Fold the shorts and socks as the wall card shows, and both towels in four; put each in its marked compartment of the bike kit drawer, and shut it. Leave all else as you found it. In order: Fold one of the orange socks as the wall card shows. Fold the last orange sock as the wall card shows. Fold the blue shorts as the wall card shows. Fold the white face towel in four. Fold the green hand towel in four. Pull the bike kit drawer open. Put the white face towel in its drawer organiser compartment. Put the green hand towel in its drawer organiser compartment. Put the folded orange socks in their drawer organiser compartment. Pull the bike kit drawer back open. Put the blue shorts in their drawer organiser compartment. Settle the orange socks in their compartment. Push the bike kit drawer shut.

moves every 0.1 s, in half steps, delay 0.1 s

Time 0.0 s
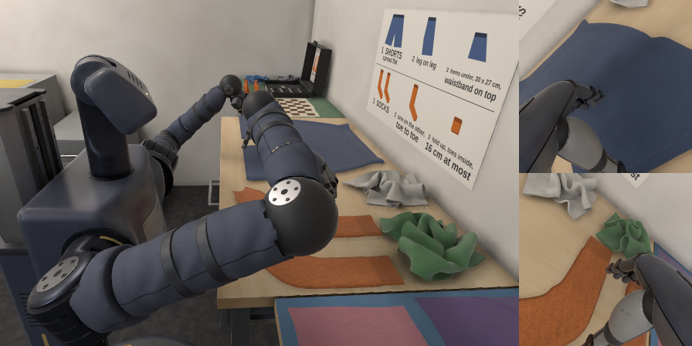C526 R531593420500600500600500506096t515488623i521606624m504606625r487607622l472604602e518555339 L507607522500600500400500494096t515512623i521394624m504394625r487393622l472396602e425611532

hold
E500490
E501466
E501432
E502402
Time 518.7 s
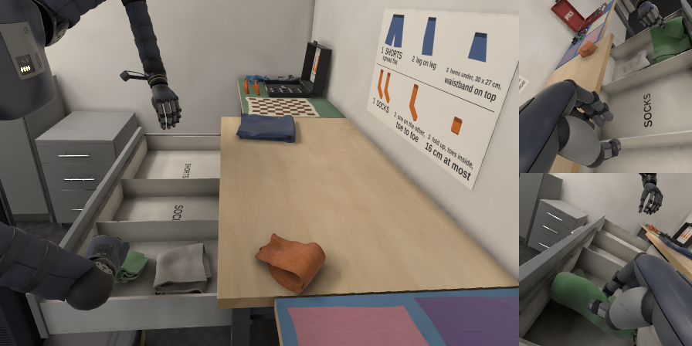C526 R421630395473587542492455589000t525540624i517557625m507545564r490543556l478542551e397541328 L425592525512597477454526585025t515474625i521433626m504433626r487433622l473430609e386480576

Rt489478501i498519500m500499506r500498506l501498505
Rt492477500i499520500
Rt498489499i500509500m499500502r500500502l500500502
Rt500497500i500502500m499500504r500500502l500500502
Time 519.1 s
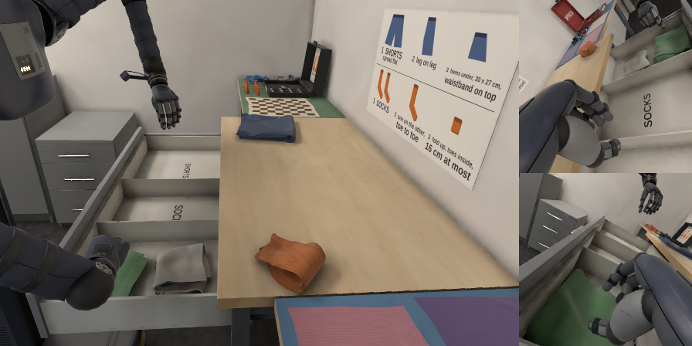C526 R421630395473587542492455589028t514517625i515577625m507543571r490541563l478540557e397541328 L425592525512597477454526585025t515474625i521433626m504433626r487433622l473430609e386480576

Rt501502500i500498500r500500502
Rr500500502
Rl500500501
hold
Rl501499501
Rt500498500i500502500
R501484504500504498500t500493500i500506500
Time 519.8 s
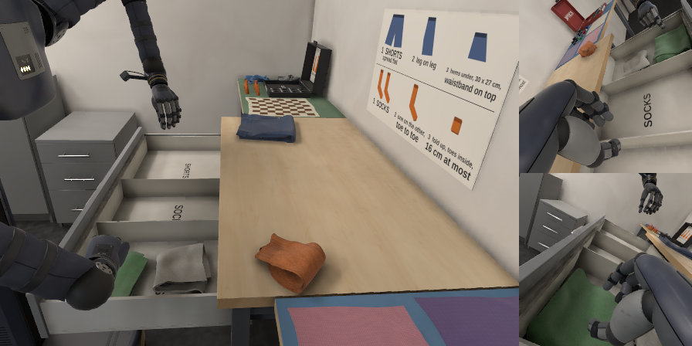C526 R421630395473587542492455589028t515517624i515577625m506543574r490540566l478540559e397541328 L425592525512597477454526585025t515474625i521433626m504433626r487433622l473430609e386480576

R502462509501508496500
R508442512501514494500
R514428513499522494500
R518434510499528494500
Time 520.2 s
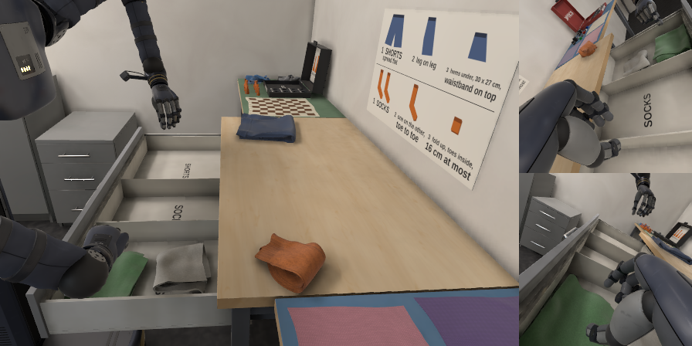C526 R422623397477587543496455589037t515511624i515582625m506543574r490540566l479539559e393536325 L425592525512597477454526585025t515474625i521433626m504433626r487433622l473430609e386480576

R522450504501532496500
R526462503501536496500
R530468502499536496500
R532472503499536496500
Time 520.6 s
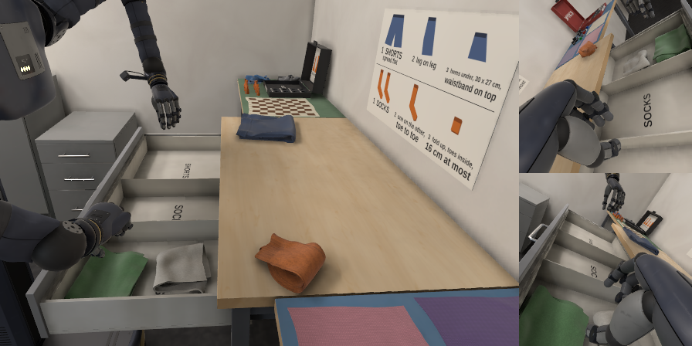C526 R428611398492588546516455588037t515511624i515582625m506543574r490540566l479539559e385527320 L425592525512597477454526585025t515474625i521433626m504433626r487433622l473430609e386480576

R536474503501536496500
R538476502501538496500
R540478504499538496500
R542480505499536496500
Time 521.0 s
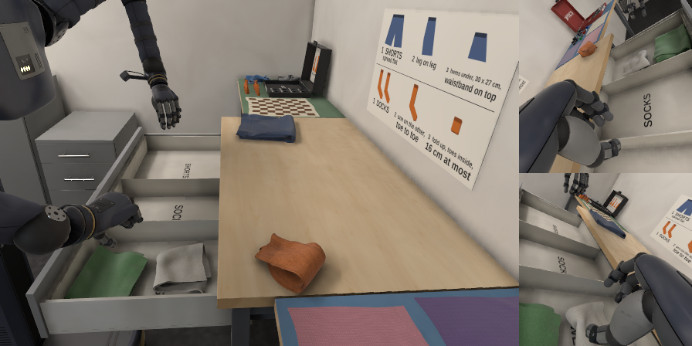C526 R436605399507588546538455581037t515511624i515582625m506543574r490540566l479539559e380523318 L425592525512597477454526585025t515474625i521433626m504433626r487433622l473430609e386480576

R544482505501536496500
R534488503500532498500
R524494501498524498500
R520494500498518498500
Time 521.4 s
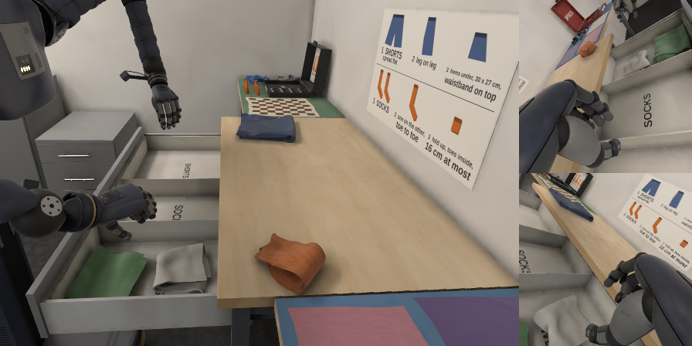C526 R445602400520588542557454568037t515511624i515582625m506543574r490540566l479539559e379522318 L425592525512597477454526585025t515474625i521433626m504433626r487433622l473430609e386480576

R520494502500516498500
R520496502500516498500
R518498502498516498500
R516498503498516498500
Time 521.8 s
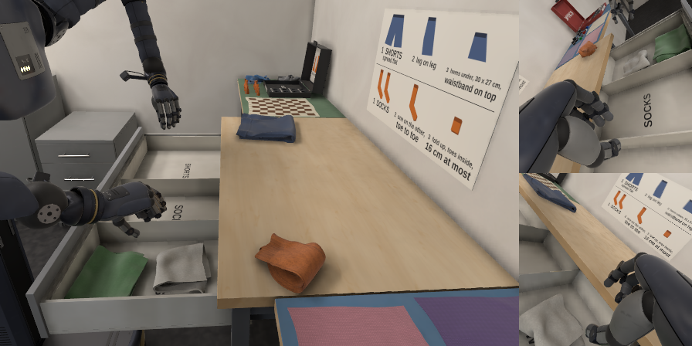C526 R450601400526588539565454561037t515511624i515582625m506543574r490540566l479539559e379524318 L425592525512597477454526585025t515474625i521433626m504433626r487433622l473430609e386480576

R516498501500514498500
R516498499500514498500
R520496500499520496500
R530498504497528493500
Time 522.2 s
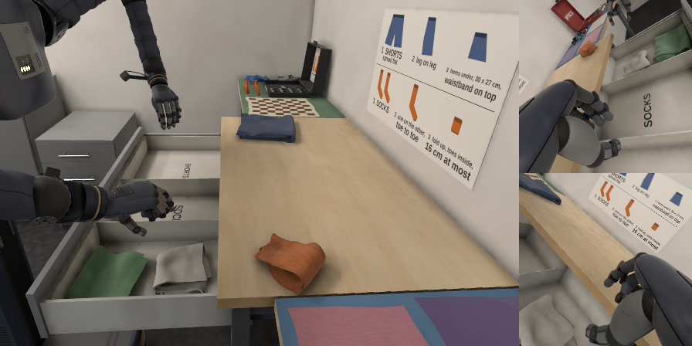C526 R454600400532588535571453553037t515511624i515582625m506543574r490540566l479539559e379526318 L425592525512597477454526585025t515474625i521433626m504433626r487433622l473430609e386480576

R536500503497534495500
R536500501497538495500e518536510
R536498501497538493500
R536500503497536493500
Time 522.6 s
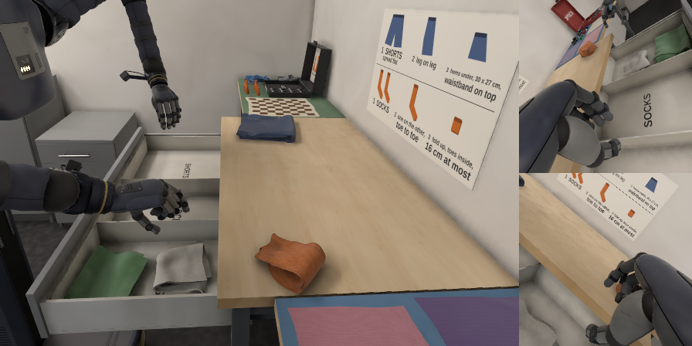C526 R461600400542587525580451536037t515511624i515582625m506543574r490540566l479539559e383531320 L425592525512597477454526585025t515474625i521433626m504433626r487433622l473430609e386480576

R540498504497536493500
R538500502497538495500
R538498502497538495500
R540498504497536493500
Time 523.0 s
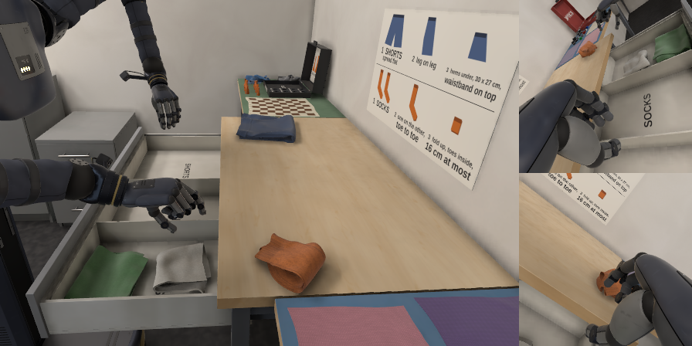C526 R471600400551585508585448511037t515511624i515582625m506543574r490540566l479539559e392544327 L425592525512597477454526585025t515474625i521433626m504433626r487433622l473430609e386480576

R538500504497534493500
R536500501497532493500
R531498500499528496500
R522500501498522498500
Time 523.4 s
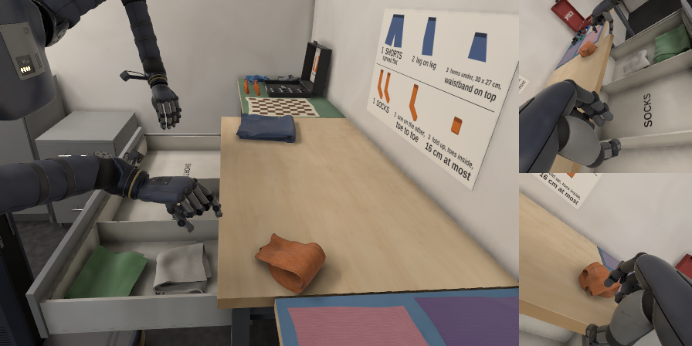C526 R478599400555583495583445493037t515511624i515582625m506543574r490540566l479539559e397552333 L425592525512597477454526585025t515474625i521433626m504433626r487433622l473430609e386480576

R514500501498514498500
hold
hold
hold
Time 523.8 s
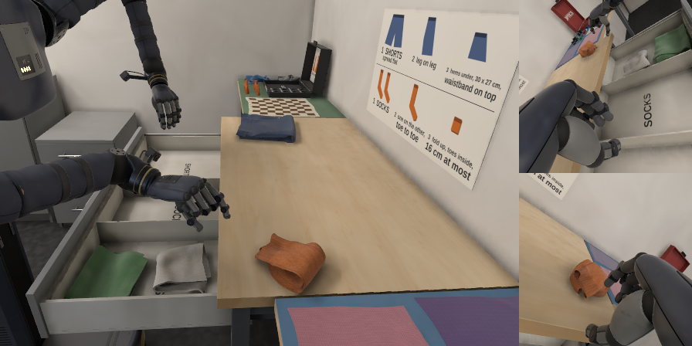C526 R482599400555582488581443484037t515511624i515582625m506543574r490540566l479539559e401557337 L425592525512597477454526585025t515474625i521433626m504433626r487433622l473430609e386480576

Ri500501500
Rt500495501i501507501m500501509
Rt500487501i504513501m499512532
Rt500482499i505519499m499534546
Rt500483498i506513499m500554539
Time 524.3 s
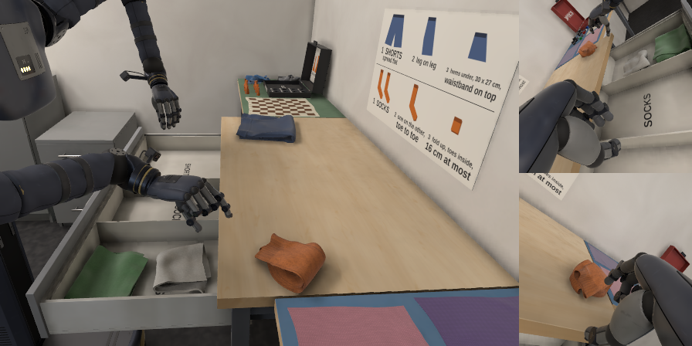C526 R482599400556582489581443484053t515502625i517593626m505547597r490540566l479539559e401557337 L425592525512597477454526585025t515474625i521433626m504433626r487433622l473430609e386480576

Ri505508499m501549519
Ri504504499m502531504
Rm501514499
hold
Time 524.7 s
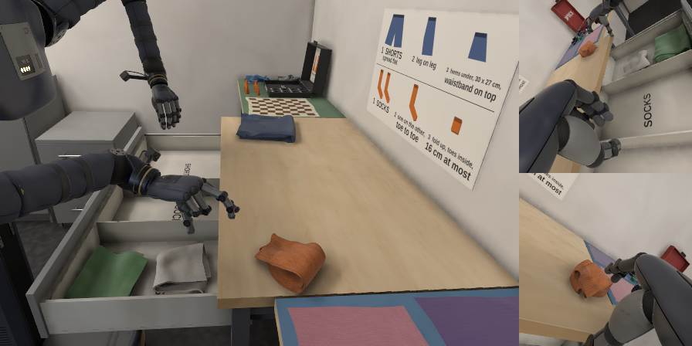C526 R482599400556582489581443484096t515488623i523604625m506601626r490540566l479539559e401557337 L425592525512597477454526585025t515474625i521433626m504433626r487433622l473430609e386480576

Ri500503499e506494499
Re518480500
Re527470499
R500500500e529466500
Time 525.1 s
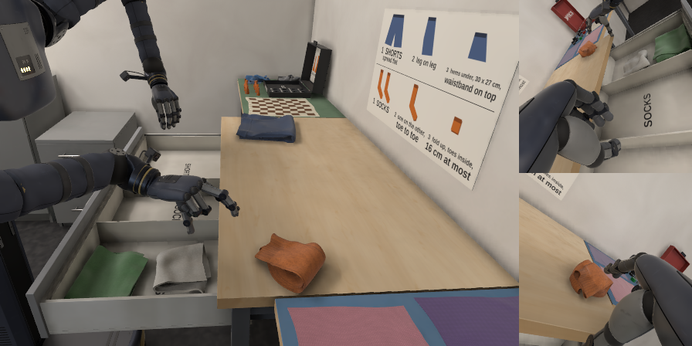C526 R482599400556582489581443484096t515488623i524605625m506607625r490540566l479539559e404553337 L425592525512597477454526585025t515474625i521433626m504433626r487433622l473430609e386480576

Re528466502
Re528466504
Re528466504
Ri500499500m500499500e527466506
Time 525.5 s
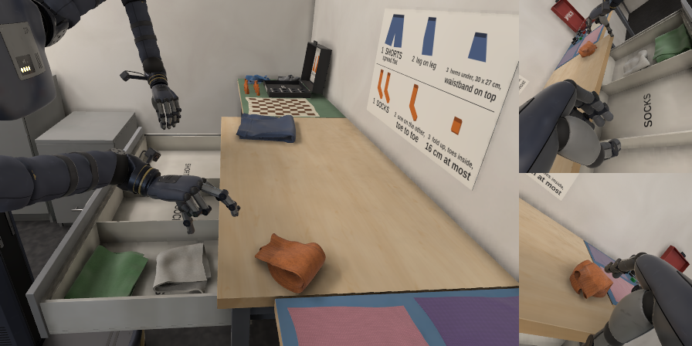C526 R482599400556582488581443484096t515488623i524606624m506607625r490540566l479539559e408547337 L425592525512597477454526585025t515474625i521433626m504433626r487433622l473430609e386480576

R505496495500496502500t500509501i500491501m500490500
R513490486499488504500t500511501i500487501m500487500e495468483
R519486479501482504500t500513501m500488500
R523482478501480504500t500512500i500491499m500488500
